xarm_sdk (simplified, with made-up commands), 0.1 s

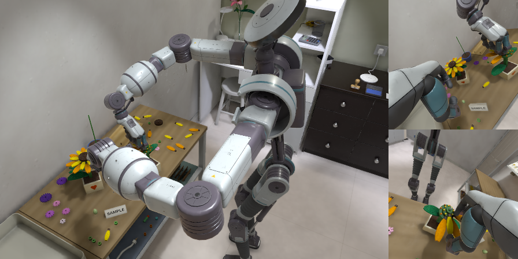R 607 142 208, 9 -5 -100, -91 41 -10, 39, tips 22 17 145, 22 97 147, 9 54 93. L 601 439 303, 0 0 -100, -87 49 0, 14, tips 24 -34 133, 26 -82 135, 9 -54 93. Base. Camera -27 1146 1271, 24 -73 -64, -95 -31 0
right.set_servo_cartesian([606.6, 141.9, 207.7, -174.3, -0.3, -114.3])
right.set_gripper_position(276)
right.move_thumb(21.8, 16.6, 144.6)
right.move_index(22.1, 97.4, 146.6)
right.move_middle(8.7, 54.0, 92.9)
left.set_servo_cartesian([600.8, 439.0, 302.6, 179.9, 0.1, -119.4])
left.set_gripper_position(100)
left.move_thumb(24.5, -33.9, 133.0)
left.move_index(25.7, -82.4, 135.0)
left.move_middle(8.8, -54.3, 93.0)
base.move(0.0, 0.0, 0.0)

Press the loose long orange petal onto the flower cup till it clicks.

right.set_servo_cartesian([606.8, 141.8, 199.7, -173.4, -0.4, -114.3])
right.set_gripper_position(294)
right.move_thumb(21.8, 16.3, 144.6)
right.move_index(21.3, 102.2, 148.4)
right.move_middle(8.8, 54.0, 93.0)
left.set_servo_cartesian([601.7, 439.2, 302.8, 179.9, 0.1, -119.4])
left.move_thumb(24.5, -33.8, 133.0)
left.move_index(25.6, -82.2, 134.9)
left.move_middle(8.8, -54.3, 93.2)
